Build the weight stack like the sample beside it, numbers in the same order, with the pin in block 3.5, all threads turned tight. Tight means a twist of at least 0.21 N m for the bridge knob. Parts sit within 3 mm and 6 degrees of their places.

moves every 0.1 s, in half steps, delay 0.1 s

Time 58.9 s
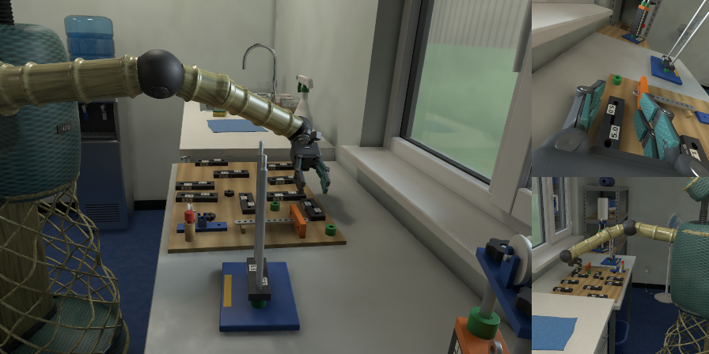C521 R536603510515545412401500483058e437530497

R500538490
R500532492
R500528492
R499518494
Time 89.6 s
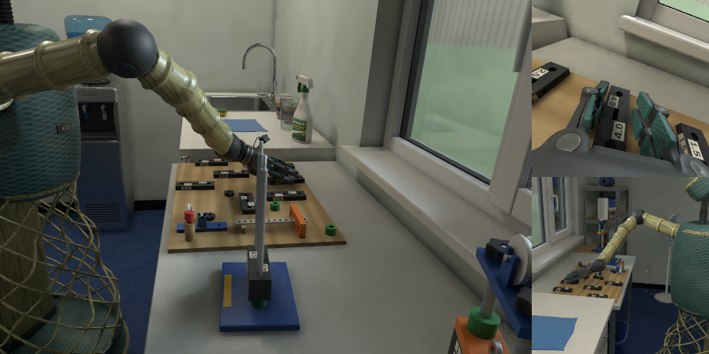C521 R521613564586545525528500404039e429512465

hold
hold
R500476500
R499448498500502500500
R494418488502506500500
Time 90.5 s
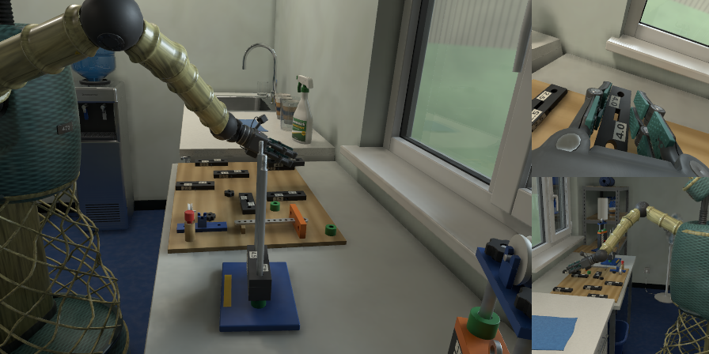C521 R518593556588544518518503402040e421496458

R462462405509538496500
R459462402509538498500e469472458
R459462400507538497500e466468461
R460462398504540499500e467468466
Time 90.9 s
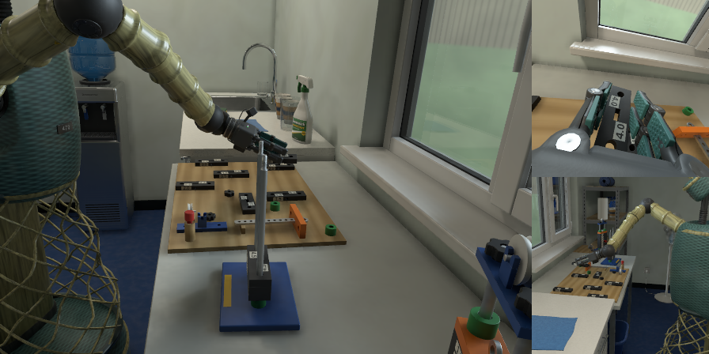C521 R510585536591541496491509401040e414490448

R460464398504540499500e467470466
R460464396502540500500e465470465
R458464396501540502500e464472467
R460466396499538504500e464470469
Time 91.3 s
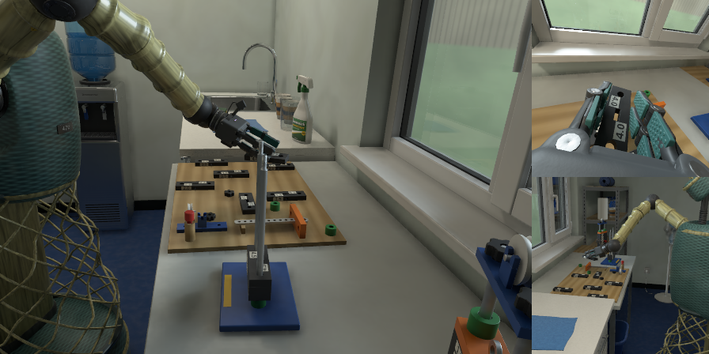C521 R501577513586542472464512407040e407484440

R461464394497538505500e464472471
R462466397497538505500e464476471
R463466395497540505500e463478473
R465466393497538505500e464480471
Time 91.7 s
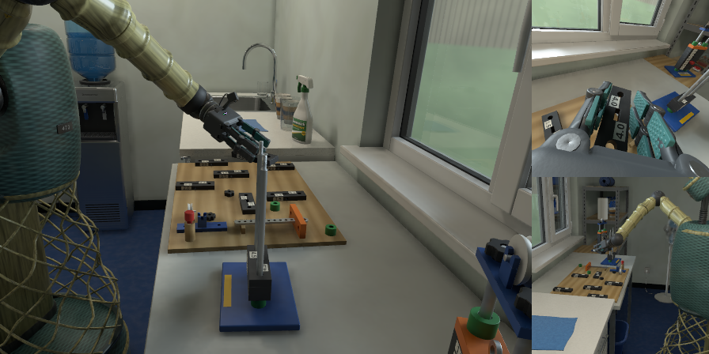C521 R493570491573545449440508421040e398478433

R467464396497536505500e462482469
R467464394497536505500e462484469
R469464394497536503500
R471464395497536503500
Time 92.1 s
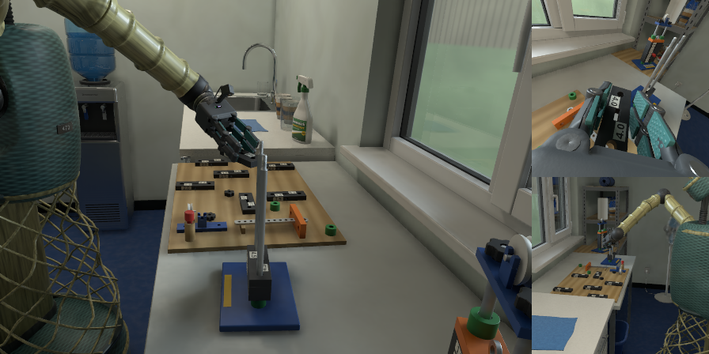C521 R486563468555546431421504439040e390474425

R473464393497536503500
R475464394498534501500
R475464394498534501500
R476462392498534501500
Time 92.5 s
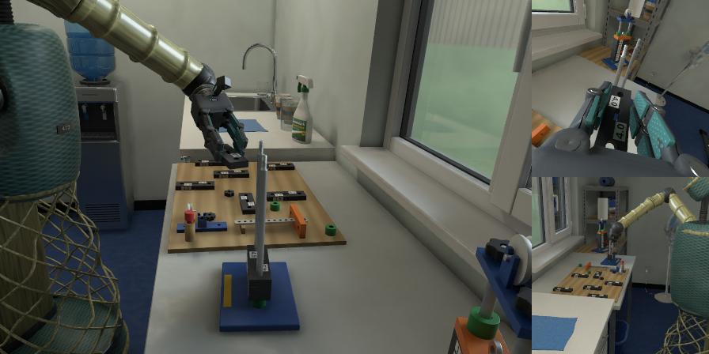C521 R481556445535546419408501461040e382473418

R477464394500532502500
R478464399500530502500
R480468407498528500500e476488490
R486472427498522500500e483472510
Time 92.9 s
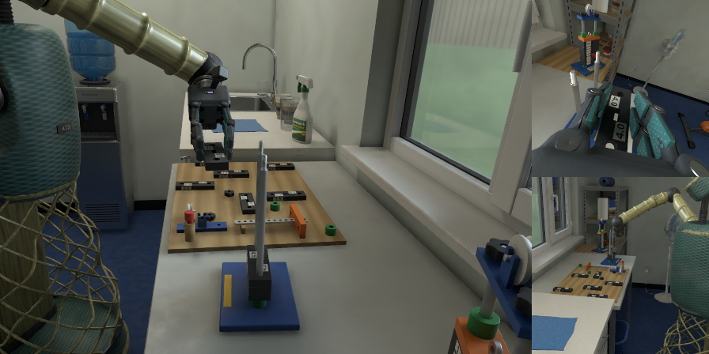C521 R476549422515546413401500483040e375472413

R491480451498516500500e489478512
R495486476
hold
hold
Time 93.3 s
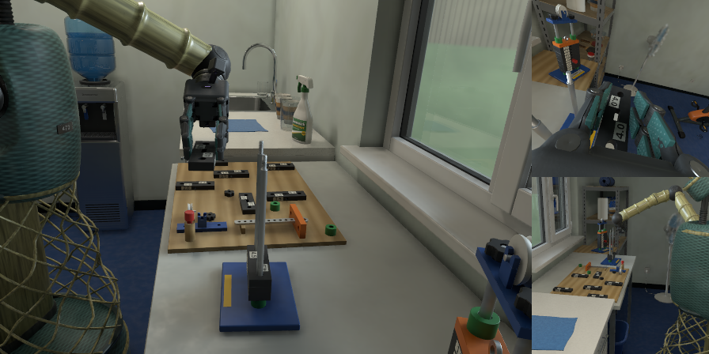C521 R475546413507546411400500492040e373469414

hold
hold
hold
hold
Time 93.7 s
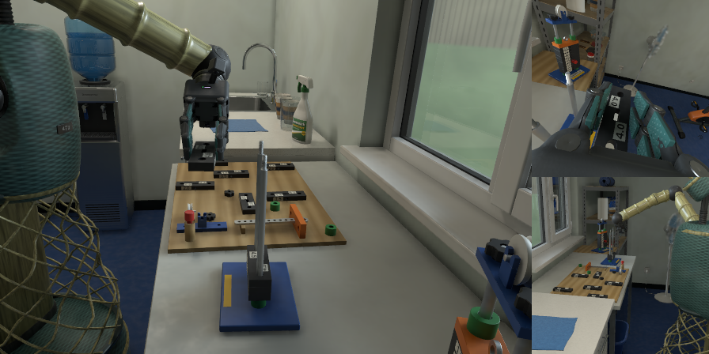C521 R475546413507546411400500492040e373469414

R514484501
R531470501
R551458503
R565454505498498500500
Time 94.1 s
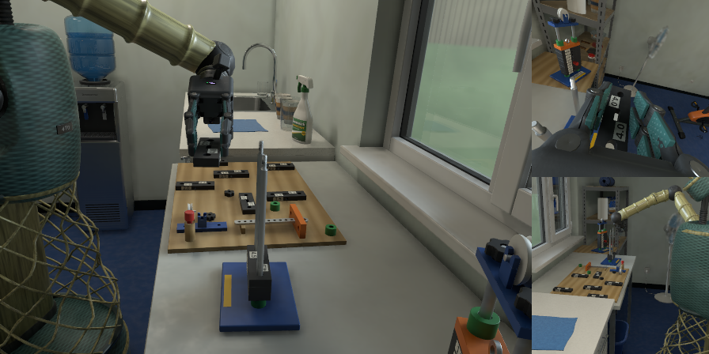C521 R479542413506546411400500493040e376469417

R575464503
R577480503
R565494503498498500500
R545506502
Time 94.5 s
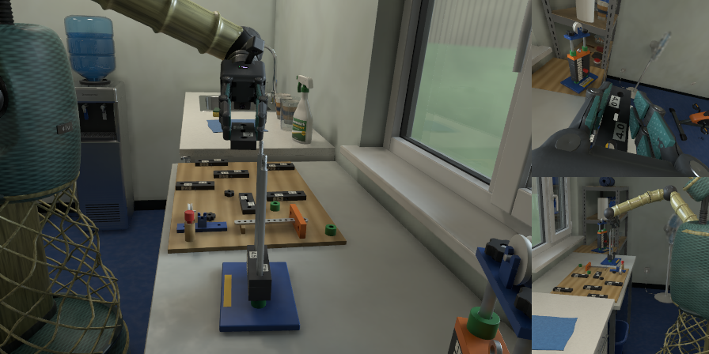C521 R495537413507545411400500493040e386471425

R522516501
R506524501
R500528502
R500526502
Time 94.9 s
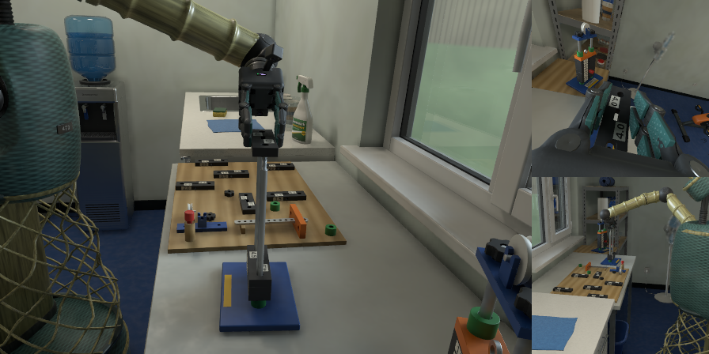C521 R500541413507545411400500492040e389474425

R500514502
hold
hold
hold
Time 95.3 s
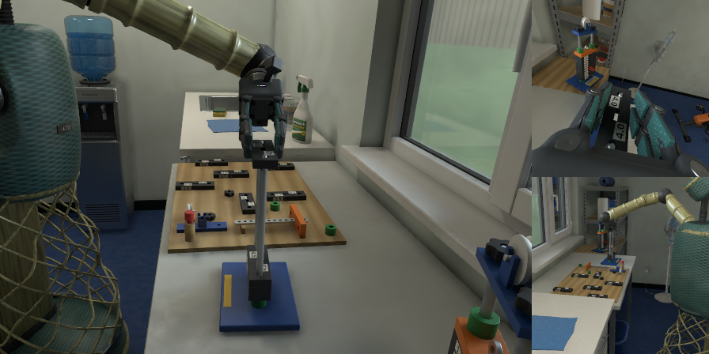C521 R500544413507545411400500492040e390475425

hold
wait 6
R499496504
hold
hold
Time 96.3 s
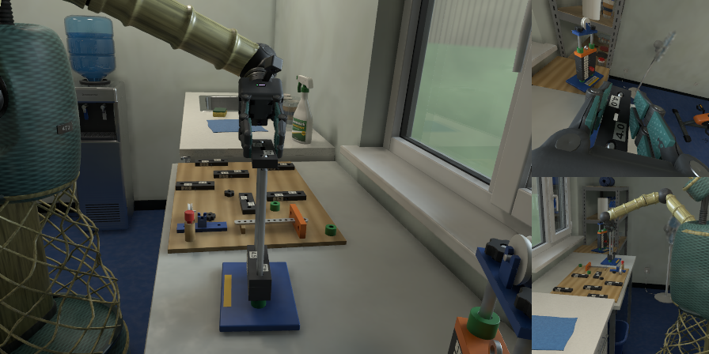C521 R500544413507545411400500492040e390475425

hold
R500498502
R500500502
R500504502
R500508502
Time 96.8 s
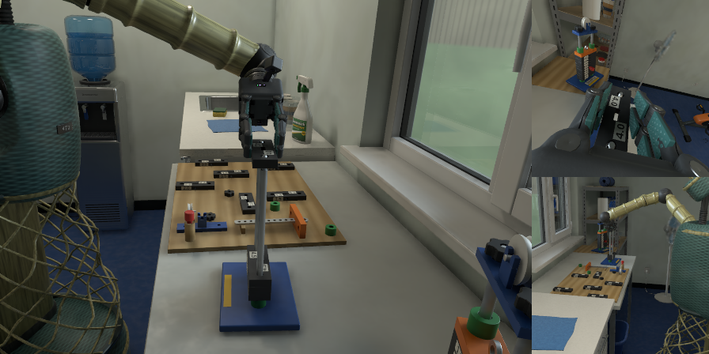C521 R500544413507545411400500492040e390475425

R500514502
R498518501
R499532504
R500546502
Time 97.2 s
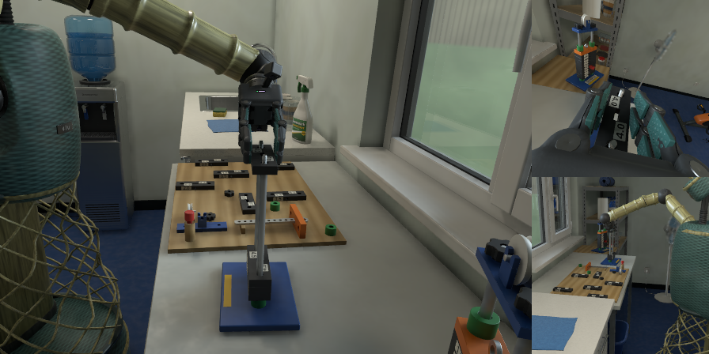C521 R500548413508545411400500492040e391477425

R500566502
R500582502
R500594502
R500598502
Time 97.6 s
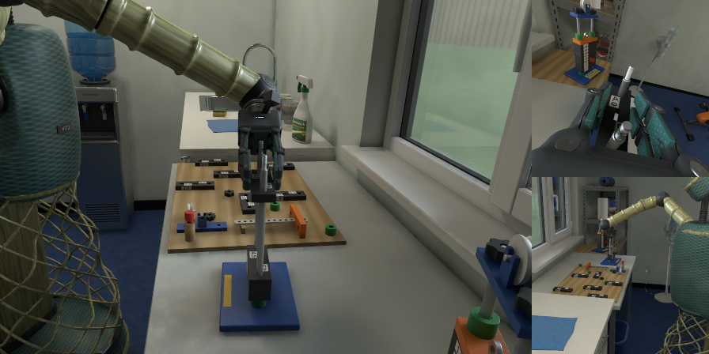C521 R500564413507545411400500492040e397485424

R500598502
R500592502500498500500
R499580504
R500564502
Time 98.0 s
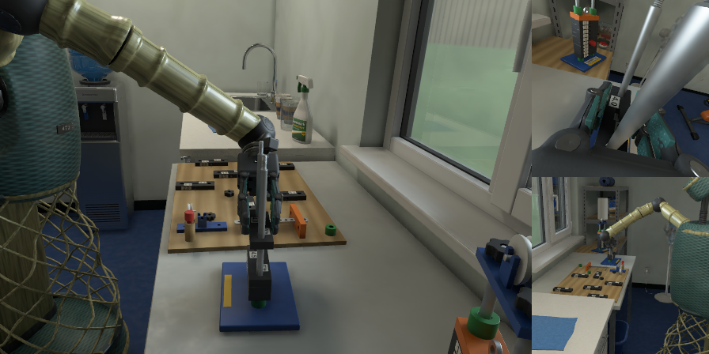C521 R500586413508545411400500491040e403495424

R500544502
R500530502
R500514502
hold
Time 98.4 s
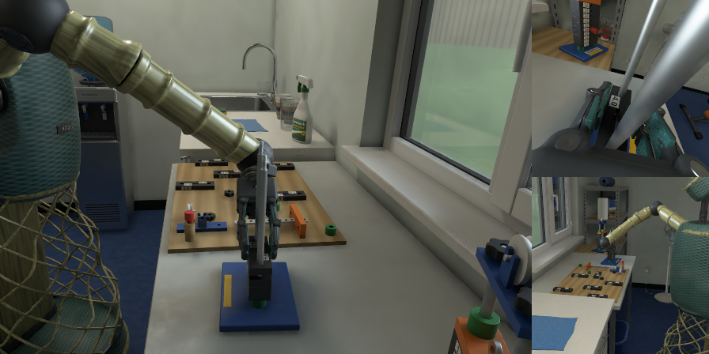C521 R500595413508545411400500491040e405500424

hold
R500498502500500500514
hold
hold
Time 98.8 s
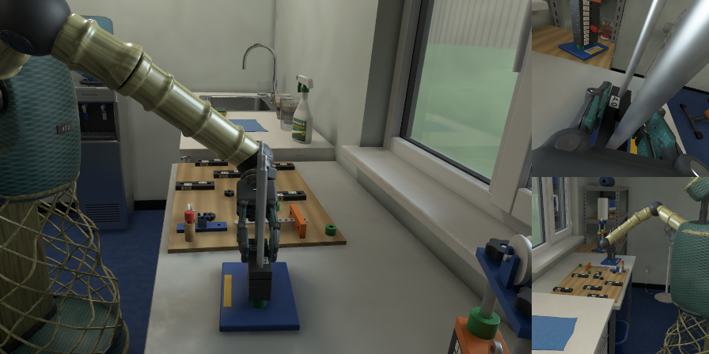C521 R500595413508545411400500491053e405500424

hold
R499500504
R499494522
R495484546
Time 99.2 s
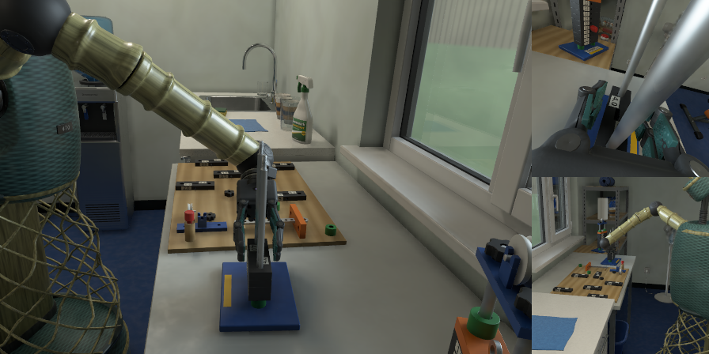C521 R500595415508545411400500491054e406499425

R494476572
R493472593500496502504
R491480603500488502500
R486490606501478504500
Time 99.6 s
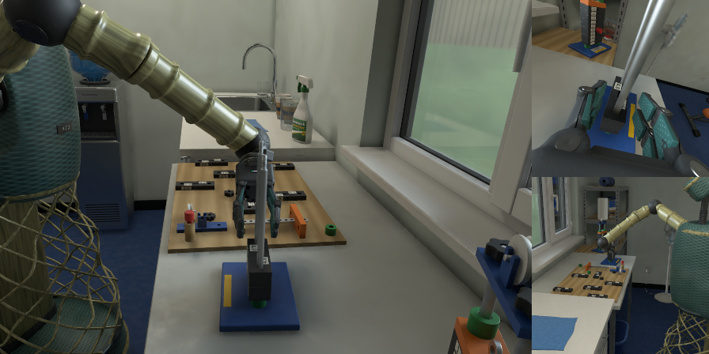C521 R498590434512545411401499487058e408494432

R484500605501470506500
R484504605501466506500
R483508607501464506500
R482508607503464505500
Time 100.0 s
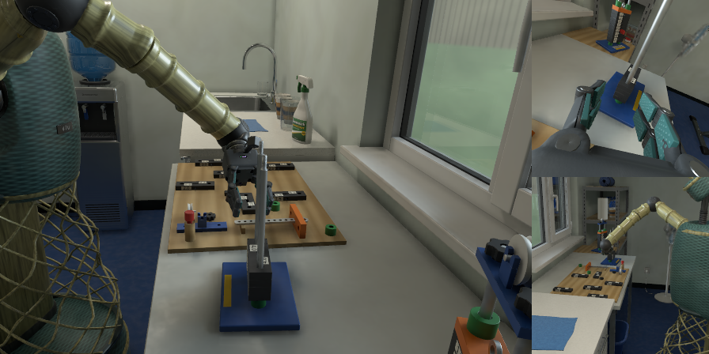C521 R494591456531546417407495463058e409489438

R482506607503464505500
R480506606503464507500
R480510606503462507500
R481510609503462505500
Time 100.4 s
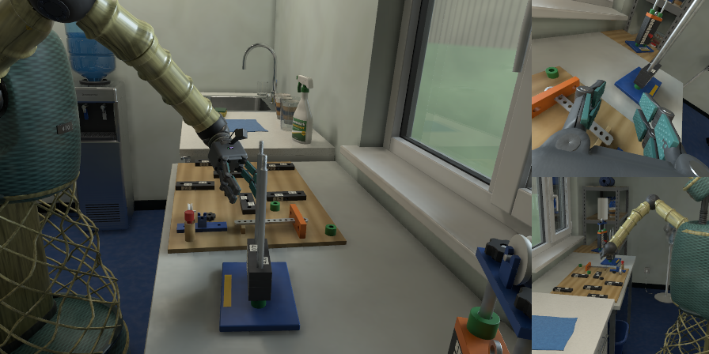C521 R490592480551549429421492439058e410486444

R480508606503464505500
R478508606504464507500
R477510608505462505500
R477510608505462503500
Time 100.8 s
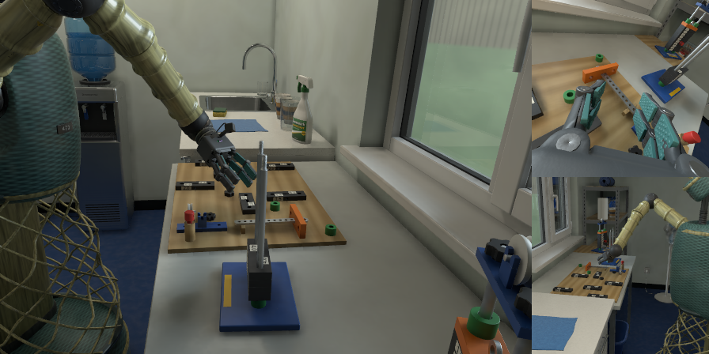C521 R484594503566553446441491419058e412484450

R477508608503464503500
R479506608504464501500
R479506610504462499500e512498536
R480506606504464499500e514500538
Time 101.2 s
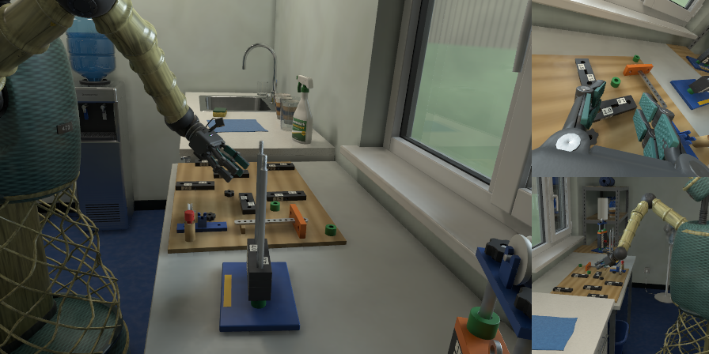C521 R479596526577554468466493406058e415484458

R479506608503464497500e516504539
R481506610503464495500e518510539
R481506609506464493500e518512537
R481502609506464491500e518514537
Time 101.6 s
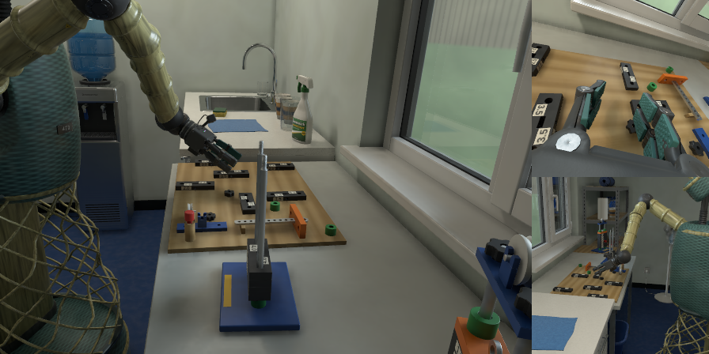C521 R475597550585552490491496400058e418485467

R480502604504466491500e518516537
R482502596504468491500e517518535
R487500575504474493500e512512527
R493500550503482495500
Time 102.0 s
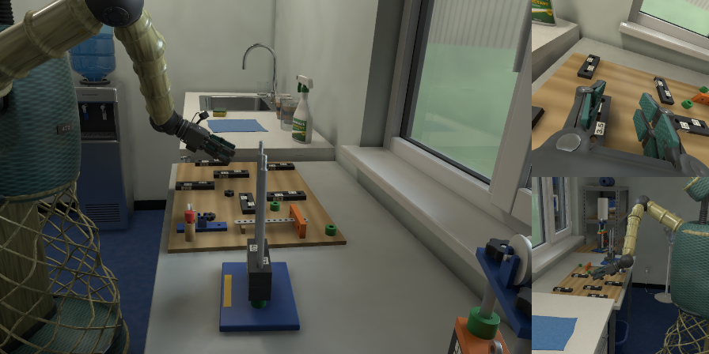C521 R470597570588547511513499401058e422488475

R498500526
hold
hold
hold
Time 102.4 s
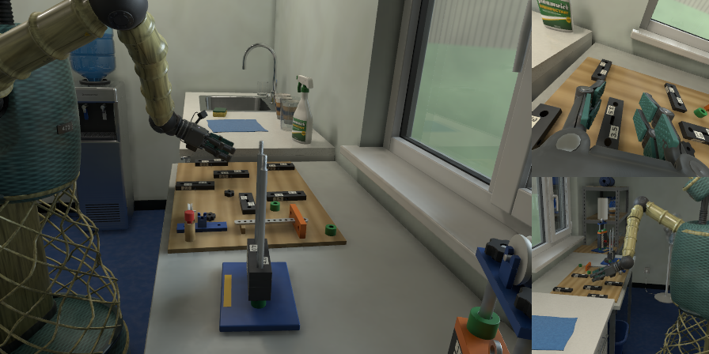C521 R470597573588546515517500401058e422489476

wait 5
R500502498
hold
hold
hold
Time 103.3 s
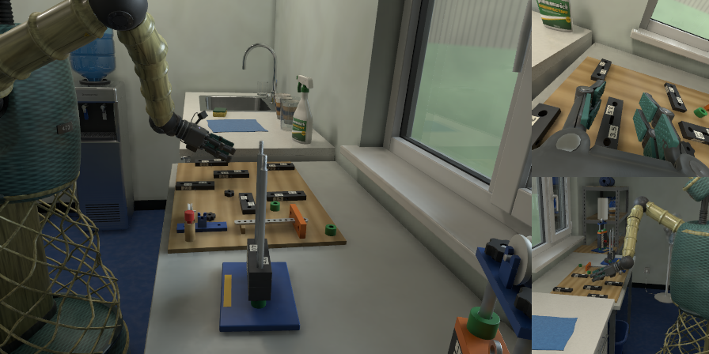C521 R470598573588546515517500401058e423489476

R506522501
R512544501
R516554500
R514550501e518538512
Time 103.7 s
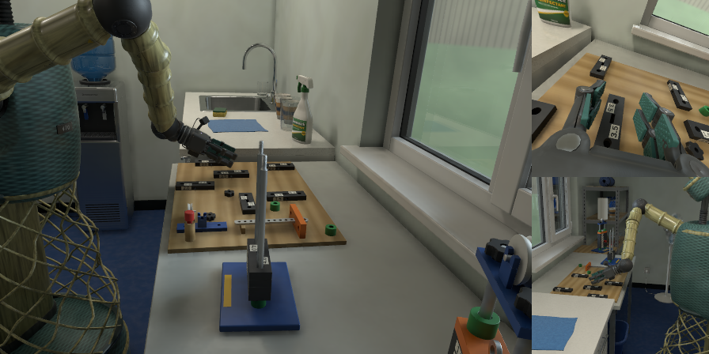C521 R473605573588546515517500401058e426496477

R510542502e515532514
R510534502e512526511
R506522499
R502508500
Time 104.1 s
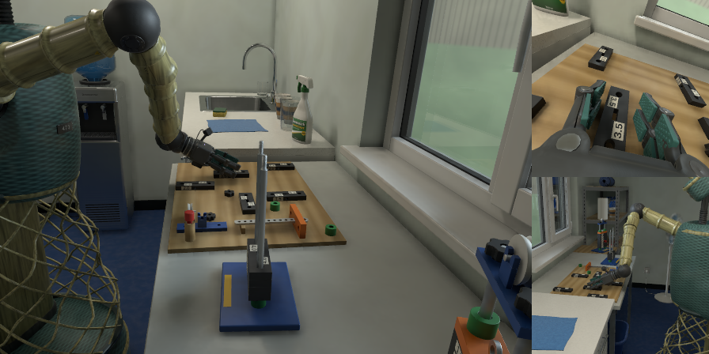C521 R475613573588546515517500401058e428501479

hold
R500500502500500500470
hold
hold
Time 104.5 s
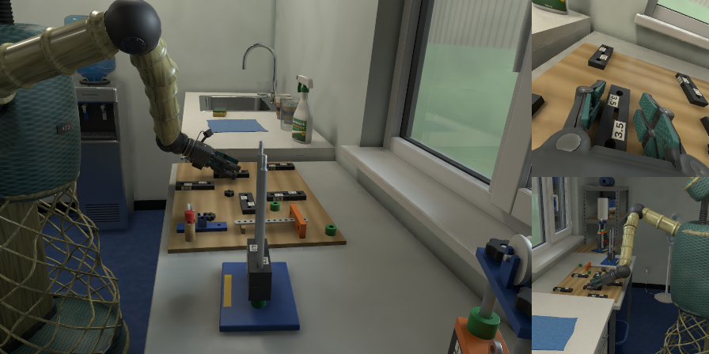C521 R475613573588546515517500401045e428501479

hold
hold
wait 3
R500478498
R501452496
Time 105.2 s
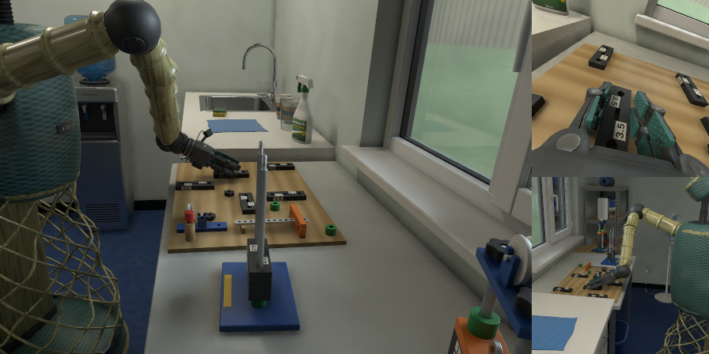C521 R474613573588546515517500401040e428500479

R500422490500504498500e473442484
R498408475500508498500e464428477
R497414450498516500500e460430468
R501432426498522500500e461444462
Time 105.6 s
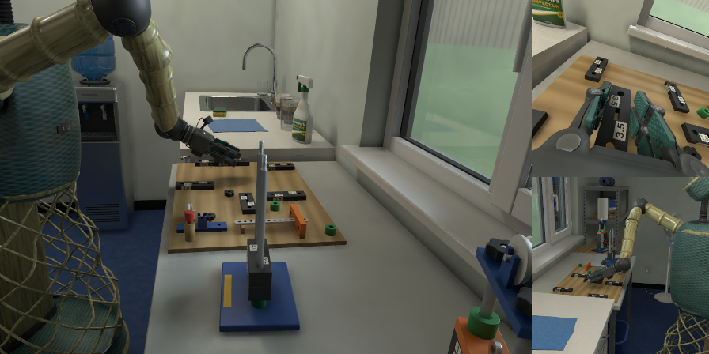C521 R475597569588545511513500401040e421487473

R500446410499528498500e464454461
R500450402497532497500
R499454399493534496500
R500456402493536496500
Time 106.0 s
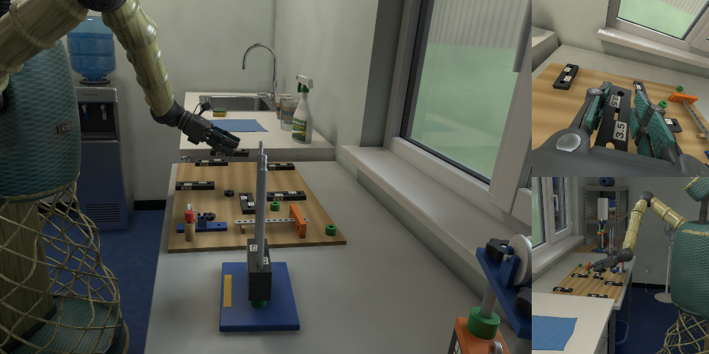C521 R475585550589545492492497400040e413478464

R500458402491536496500e471466483
R500458403489536495500e473466492
R498458409487536495500e476470497
R499462416486536497500e481476502
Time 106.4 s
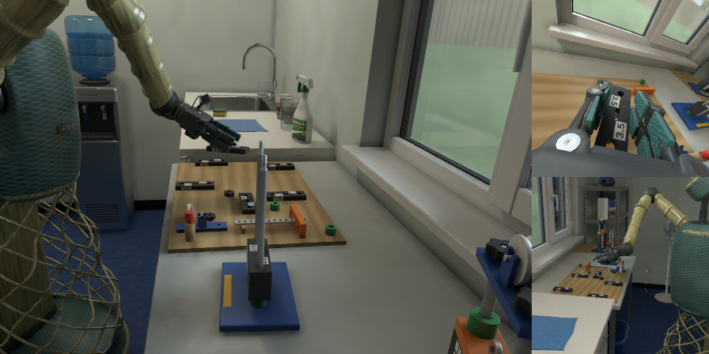C521 R475576529585540466467491406040e407471461

R500466422484536496500e488480509
R499466426483534494500e493482515
R497468432483534494500e495486519
R497470434482534496500
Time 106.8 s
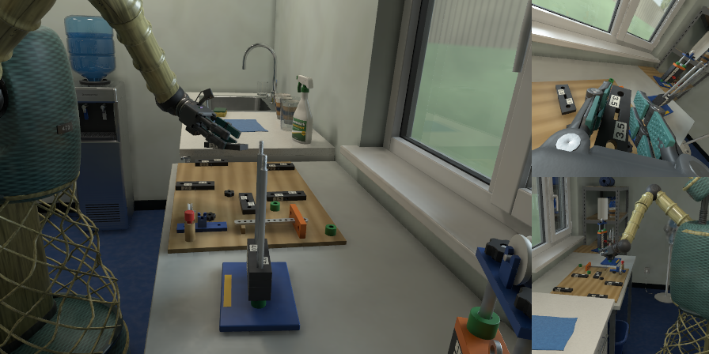C521 R475569512575533442444483419040e405467463

R498470428482534496500e493484523
R498470419485534494500e483466537
R498468409489536493500e473454545
R496466401495536495500e469456530
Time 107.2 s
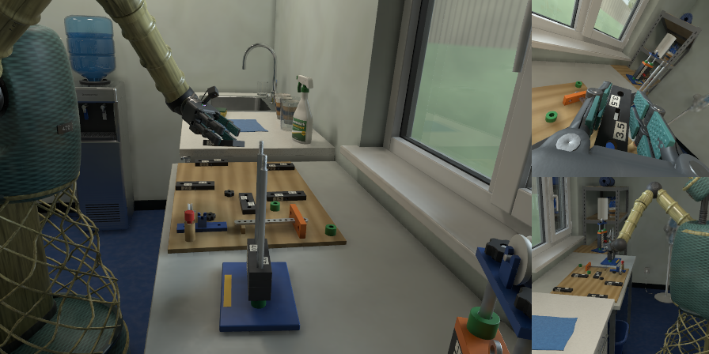C521 R475563495558523422426477437040e401460469

R497468397499532496500e472474489
R498472393503530495500e475490457
R499474391506528493500
R498474393508526494500
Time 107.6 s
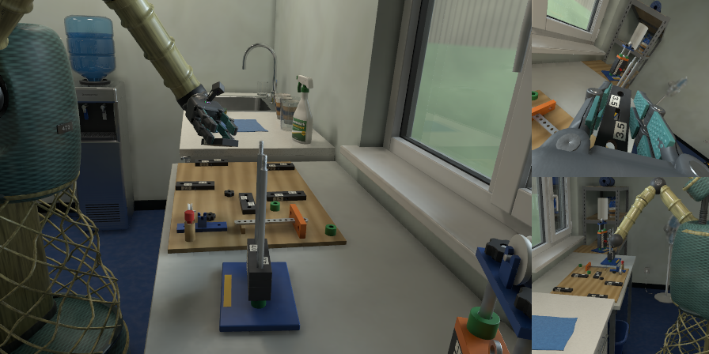C521 R475557473539522411412480457040e395457462

R497474397510524494500
R497476397512522493500
R498476393514522493500
R498478395514520493500
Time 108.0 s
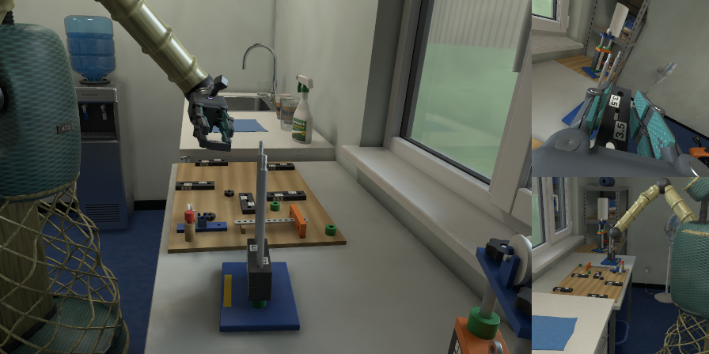C521 R475553450524528407405487471040e388457446

R499478397516518491500
R499478399516518491500
R498478403516518493500
R498482411514516493500
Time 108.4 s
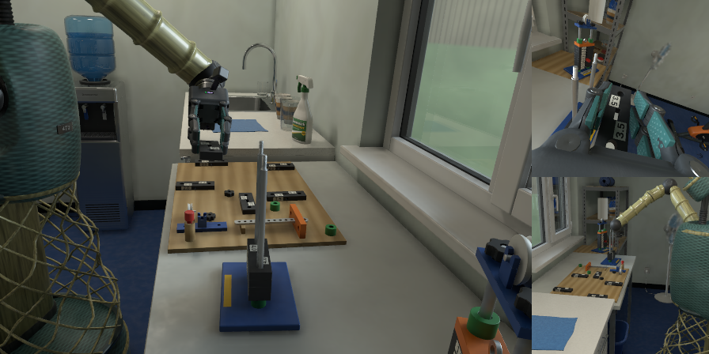C521 R475548427512539409401495485040e378459431

R500484430510512494500
R499486452507508496500
R498492481
R500494498
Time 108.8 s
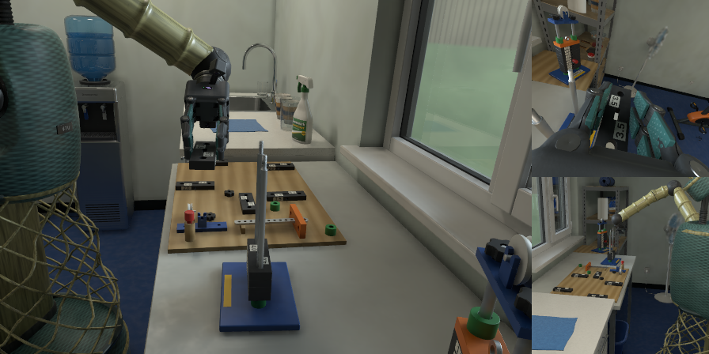C521 R475546413506546411400500493040e374460424

hold
hold
hold
hold
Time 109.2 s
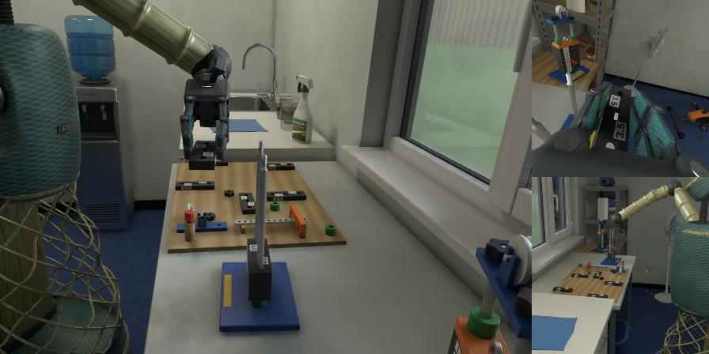C521 R475546413506545411400500493040e374460424

hold
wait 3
R499496504
hold
hold
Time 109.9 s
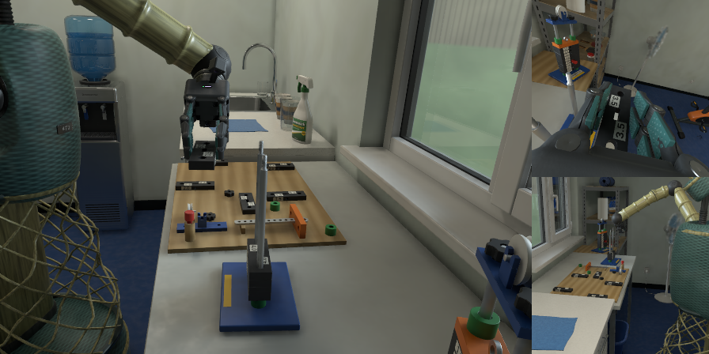C521 R475546413507545411400500493040e374460424

hold
R514484501
R531472501
R551460503
